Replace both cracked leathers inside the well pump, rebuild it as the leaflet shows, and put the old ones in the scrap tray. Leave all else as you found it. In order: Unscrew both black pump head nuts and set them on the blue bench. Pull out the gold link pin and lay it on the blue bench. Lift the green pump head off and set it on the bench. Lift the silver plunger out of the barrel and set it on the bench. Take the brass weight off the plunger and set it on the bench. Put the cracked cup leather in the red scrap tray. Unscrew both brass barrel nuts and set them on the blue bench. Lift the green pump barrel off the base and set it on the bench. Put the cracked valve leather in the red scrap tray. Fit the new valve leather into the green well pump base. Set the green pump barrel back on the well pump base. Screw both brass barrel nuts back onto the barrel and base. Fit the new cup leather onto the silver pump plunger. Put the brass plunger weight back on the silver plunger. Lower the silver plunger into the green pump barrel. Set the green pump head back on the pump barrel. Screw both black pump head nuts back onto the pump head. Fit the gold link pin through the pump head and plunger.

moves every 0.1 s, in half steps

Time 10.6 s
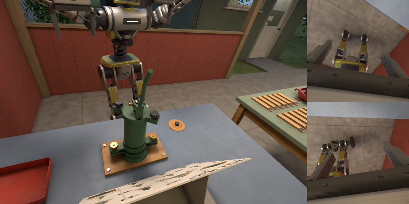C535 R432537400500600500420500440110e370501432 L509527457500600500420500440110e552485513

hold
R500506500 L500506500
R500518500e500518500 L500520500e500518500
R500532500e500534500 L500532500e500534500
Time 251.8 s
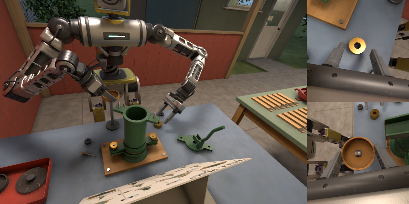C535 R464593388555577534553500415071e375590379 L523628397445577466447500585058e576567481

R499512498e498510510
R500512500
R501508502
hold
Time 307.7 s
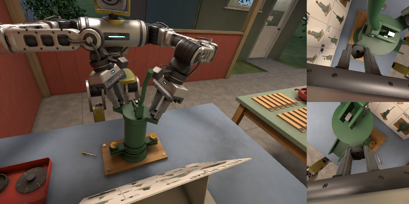C535 R479579356534593485462500408027e388534353 L509578346466593485460500592027e562542417

R499500498500608500500 L499500503500608500500
R498500496500610500500 L501500502499612498500
R498500496500610500500 L501500502499610498500
R497500499500606500500e573480499 L501500502499604498500e431480452
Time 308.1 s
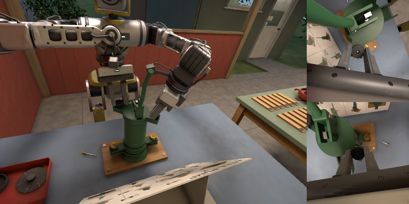C535 R479579356513593465407500463027e401530352 L509578347465593515538500592027e551542408

R497500499500584500500 L503500501497582499500
R499500498500556500511 L502500499497556499510
R500500500500530500500 L502500499499530498500
hold
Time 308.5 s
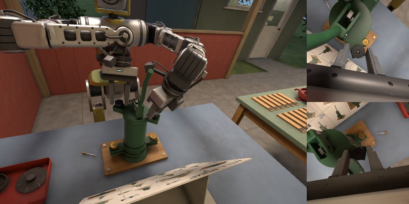C535 R479579355500593463400500499038e410528352 L509578347473593526568500573037e541539402

hold
R500500500500494500500 L500500500498494501500
R502500499500458500500 L499502498500458500500
R502500499500414500500 L501502497500414500500e564516537
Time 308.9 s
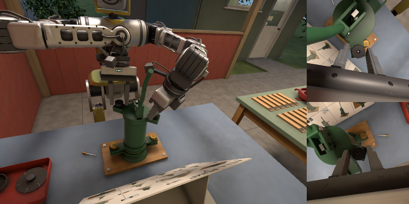C535 R479579355508593464403500478038e408528352 L509579347468593520552500586037e544540403

R501500502500390500500e420512501 L501500497500390500500
R502500504500386500500 L499498498500386500500
R504500503500390500500 L499498498500390500500e560502552
R501500502502394499500 L501500497501394502500
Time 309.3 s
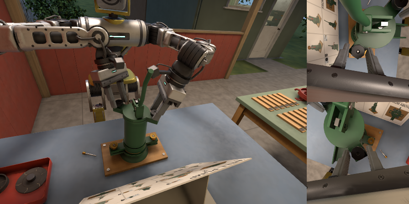C535 R479579356532593481449500414038e392532353 L509578346465593490473501596037e558543414

R501500502500396500500 L501500497501396502500
R501500502500396500500 L501500497501396502500
R501500502500396500500 L501500497500396500500
R499500503500394500500e512514496 L502500499500394500500
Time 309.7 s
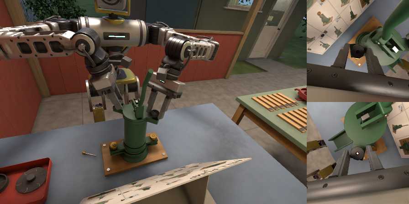C535 R479579356536593509523501403038e388538353 L509579346482593468414501551037e563541419

R499502503499392498500 L502500499501392502500
R499500503499396498500 L504500498499396503500e477478476
R499500503500408500462 L502500499500408500462
R498500501498442501500 L503498501500442500500
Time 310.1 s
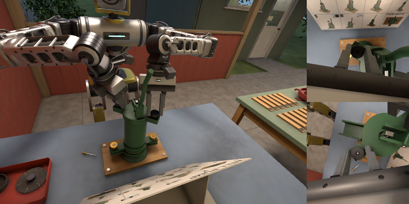C535 R479578357522593531581501441027e396540352 L510578345507593463401501483028e559537415

hold
hold
R500502500499506498500 L498500501500506500500
R502502499499530498500 L498500501500530500500
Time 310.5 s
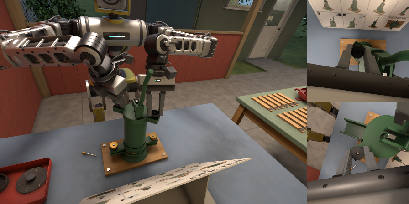C535 R479578357522593530581500441027e397540352 L510578345507593463401500483027e559536414

R502502499500558500500 L498500501501558502500
R501502497500584500500 L496500502501584502500
R501502497500600500500e457480508 L496500502502600499500e519512524
R501502497500606500500 L496500502502606499500
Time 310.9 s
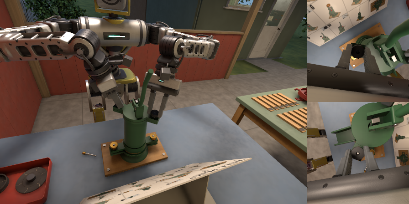C535 R479578356536593511529500404027e389538353 L509578345483593466411500545027e563539419

R501502497500604500500 L499500503500606500500
R501502497500604500500 L499500503500604500500
R499502498500604500500 L499500503500602500500
R498502496501604502500 L499502503500604500500
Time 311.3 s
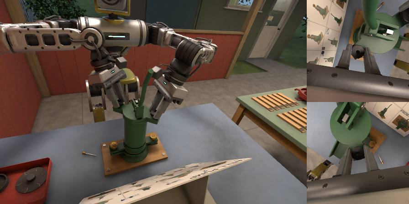C535 R479578356534593483455500411027e389534353 L509578346464593488467500594027e561543417

R498502496501608502500e555470494 L501502502499610498500e450492456
R498502496500612500500 L501502502499612498500
R497502499500610500500 L503502501499608498500
R497502499500598500500 L503502501499596498500
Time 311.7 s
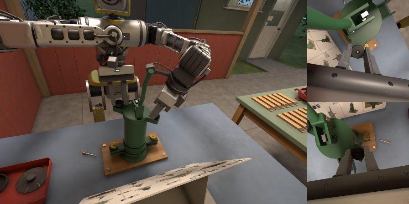C535 R479578355511593464405500470027e402528352 L509578347466592517545500589027e549541407

R498502501500572500500e553488502 L503502501499572498500
R500502500500546500500 L502500499499546498500
R500502500500522500500
hold
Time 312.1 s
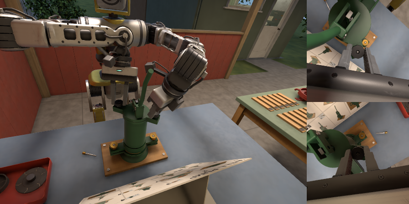C535 R478579355500593462400500499027e410527353 L509578347472592526568500573027e541539402

L501500497499500498500
hold
hold
R500502500500498500511 L501500497499500498511
hold
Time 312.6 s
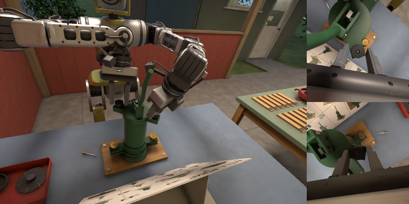C535 R478579355501593462400500498038e410527353 L509578347472593526569500573038e541539402

hold
hold
R500498500500484500500 L500502500500482500500
R502500499500440500500 L499502498500438500500e549508529
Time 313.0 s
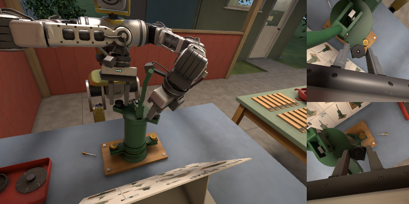C535 R479579355504593462401500488038e409527353 L509579347470593523560500580038e542540402

R503500501502402499500 L499500498498402501500
R504500503500388500500 L499498498500388500500
R504500503500388500500e428518505 L499500498500388500500
R501500502500390500500 L501502497500392500500
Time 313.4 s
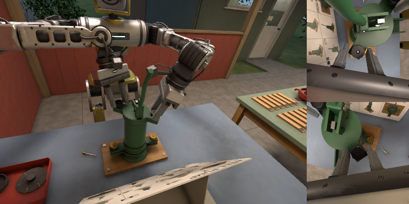C535 R479579356530593478440500420038e394531353 L509579346464593494485501599038e557543412

R501500502500394500500 L501500497501394502500e543492541
R501500502500396500500 L501498497501396502500
R501500502500396500500 L503498496501396502500
R501500502500394500500 L504500498501394502500
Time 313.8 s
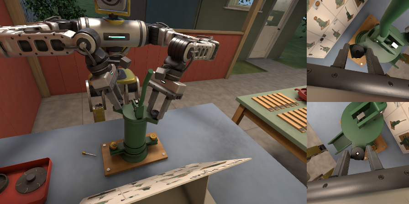C535 R479579356537593505512501401038e387536353 L509579346478593470420500560038e563540419

R499500503498394501500e521516494 L504500498500392500500
R499500503499394498500 L502500499500394500500
R499500503499398498500 L502500499500400500500
R499502503500420500462 L503502501501420502462
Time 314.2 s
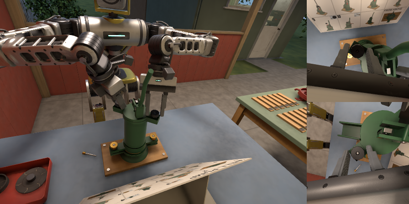C535 R479579357524593529576500435038e394540352 L510579345504593463400501490038e560536416

R501500502500458500500e523496497 L502498499498458501500e487496488
R500500500
hold
R500500500497514499500 L498500501501514502500
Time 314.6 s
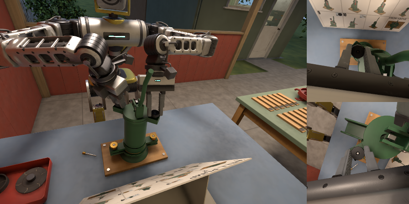C535 R479579357521593532582501443028e397539352 L510579345508593463402500480027e559536414

R502500499497542499500 L498500501501540502500
R502500499498570501500 L497500499500570500500
R501500497500592500500 L496500500500592500500
R501500497500604500500e460482509 L496500502500604500500e518512518
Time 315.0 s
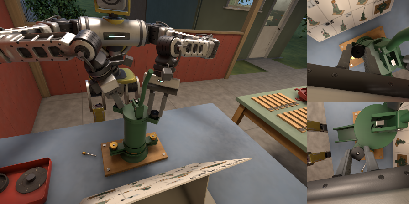C535 R479579357534593515540500408028e390539353 L510579346487593465406500534027e563538418

R501500497500606500500 L496500502500606500500
R501500497500604500500 L498500501500604500500
R501500497499602498500 L498500501500604500500
R499502498499602498500e523474497 L499500503500604500500
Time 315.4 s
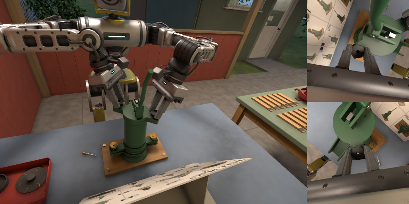C535 R479579356535593487466500406028e388534353 L509579346466593484457500590027e562541418

R498502496500606500500 L499500503498604501500
R499502498502608499500 L501500502500606500500
R497502499500608500500e570476496 L501500502500608500500
R497502499500606500500 L501500502500606500500
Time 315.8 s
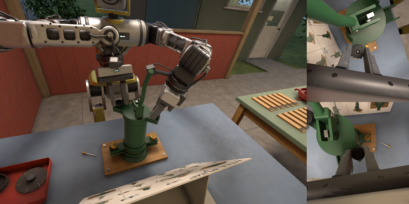C535 R479579355516593466409500458028e400528352 L509579347465593513533500594027e552542409

R497500499500590500500 L501500502500588500500
R498500501502564499510e545488504 L502500499500564500511
R500500500502538499500 L502500499500538500500
hold
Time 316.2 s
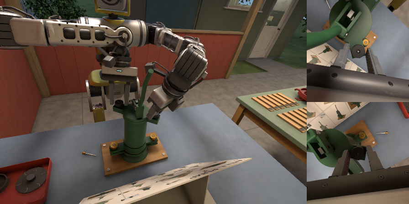C535 R479579355501593463400500498038e410526353 L509579347472593526568500573038e541540402

R500502500500474500500 L500502500499474498500e524500512
R501502502500426500500 L499502498499426498500
R501500502500396500500 L499500498500394500500e579512549
R503500501500386500500 L501500497500386500500
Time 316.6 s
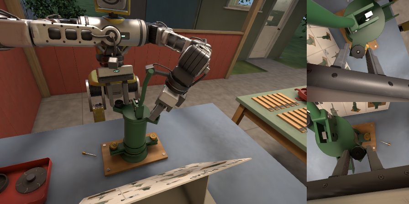C535 R479579356520593469416500446038e401528352 L509579346464593507519500598038e551541408

R503500501500388500500 L501498497500388500500
R502498504500392500500 L498498496499392503500
R502500504500394500500e458520506 L501500497499396503500e538492539
R501500502500396500500 L504500498501396502500
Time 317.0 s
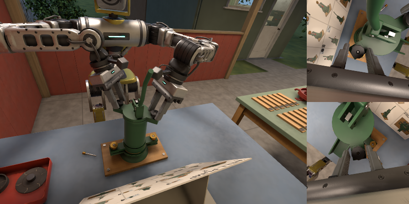C535 R479579356536593493480500402038e388533353 L509579346470593478444501583038e562541418

R500500500500396500500 L504500498501396502500
R501500502500394500500 L501500497501394502500
R499500503499392498500 L502500499501392502500
R499500503499396498500e538512492 L502500499500396500500e477472478
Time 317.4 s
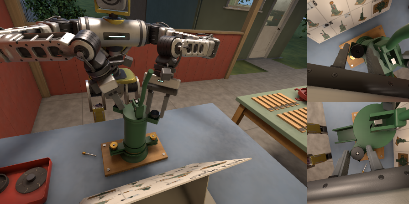C535 R479579357531593521554501416038e390538353 L510579346493593463402500519038e563538419

R499502503499402498462 L504500498500402500462
R499500503497430499500 L503500501501432502500
L501500502501470502500
R500500500498494501500
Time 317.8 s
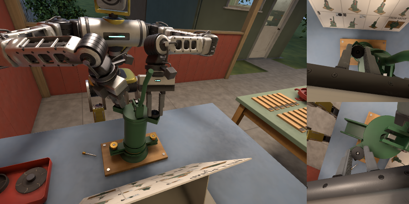C535 R479579357521593532583500444027e397539352 L510579345508593463402501479027e559534414

L498500501
R502500499498520501500 L498500501501520502500
R502500499498550501500 L498500501501550502500
R502502499498578501500e454484508 L496500502501578502500
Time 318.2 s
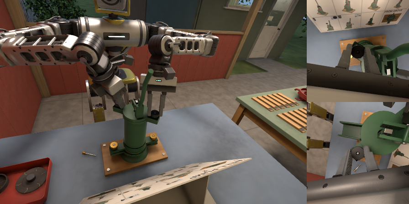C535 R479579357528593525567500426027e394539352 L510579345499593462400501504027e560536416

R501502497498598501500 L496500502503598501500
R501502497498604501500 L496500502503604501500
R501502497500604500500 L497500504500604500500
R501502497500604500500 L499500503500604500500e492514493
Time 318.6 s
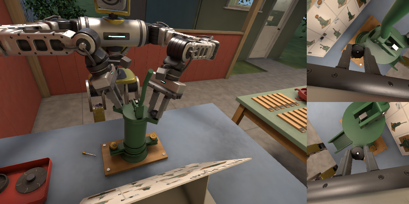C535 R479579356537593499497500400027e387535354 L509579346473593473430500571027e564540419

R501502497500604500500 L499500503502604499500
R499502498500604500500 L499502503502604499500
R498502496500606500500e549470495 L501502502502606499500
R499502498500608500500 L502502504502608499500
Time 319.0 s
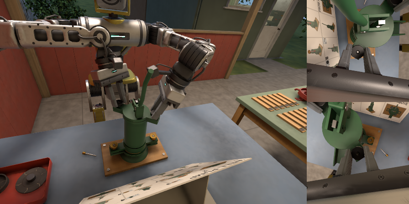C535 R479579356526593473428500431027e393530353 L509579346462593500500500600027e558542413

R499502498501608502500 L504502503500606500500
R497502499501602502500 L503502501499602498500
R497502499500582500500e557486502 L503502501499582498500e440480461
R498502501500558500500 L502502499499556498500
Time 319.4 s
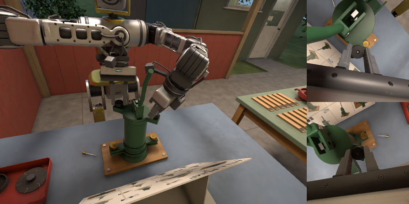C535 R479579355504593463401500490027e407526353 L509579347470592523562500579027e545540404

R500502500500530500500 L502500499499530498500
R500502500500510500500
hold
hold
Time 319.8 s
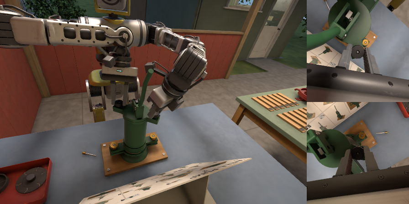C535 R478579355501593462400500499027e410525353 L509579347472593526568500573027e542539402

R500502500500500500511 L501500497499500498511
hold
hold
hold
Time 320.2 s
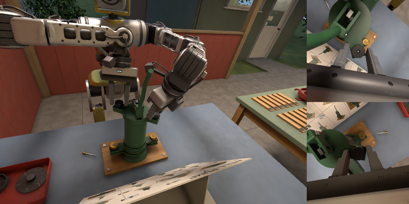C535 R478579355501593462400500499038e410525353 L509579347473593526569500573038e541539402

R500498500500478500500 L500500500500478500500
R502500499500434500500 L499502498500434500500
R503500501500400500500 L501502497500400500500e575516545
R504500503500388500500 L499500498500388500500
